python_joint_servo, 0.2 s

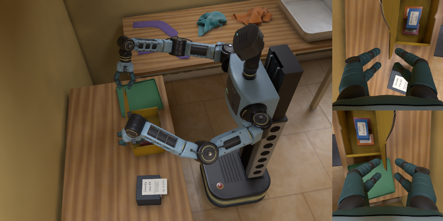R joints 91 24 -55 52 -99 98 -151, 642 -172 244, 20 34 -92, 98 -7 18, 30, tips 19 -23 131, 19 23 131, -19 23 131, -19 -23 131. L joints 87 23 -47 56 -106 101 -149, 638 171 244, 21 -33 -92, -98 -10 -19, 30, tips 19 23 131, 19 -23 131, -19 -23 131, -19 23 131. Torso joints 609. Base. Camera 521 911 1346, -5 -62 -78, -99 14 -5
right.servo_j([1.588, 0.418, -0.959, 0.900, -1.729, 1.719, -2.637])
right.gripper.move(0.030)
right.move_thumb(0.019, -0.023, 0.131)
right.move_index(0.019, 0.023, 0.131)
right.move_middle(-0.019, 0.023, 0.131)
right.move_ring(-0.019, -0.023, 0.131)
left.servo_j([1.519, 0.408, -0.825, 0.970, -1.846, 1.767, -2.592])
left.gripper.move(0.030)
left.move_thumb(0.019, 0.023, 0.131)
left.move_index(0.019, -0.023, 0.131)
left.move_middle(-0.019, -0.023, 0.131)
left.move_ring(-0.019, 0.023, 0.131)
torso.move(0.609)
base.move(0.000, 0.000, 0.000)

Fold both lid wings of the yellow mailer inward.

right.servo_j([1.596, 0.404, -0.968, 0.875, -1.739, 1.713, -2.664])
right.move_ring(-0.019, -0.023, 0.132)
left.servo_j([1.522, 0.403, -0.830, 0.963, -1.851, 1.762, -2.601])
left.move_index(0.019, -0.023, 0.132)
left.move_middle(-0.019, -0.023, 0.132)
left.move_ring(-0.019, 0.023, 0.132)
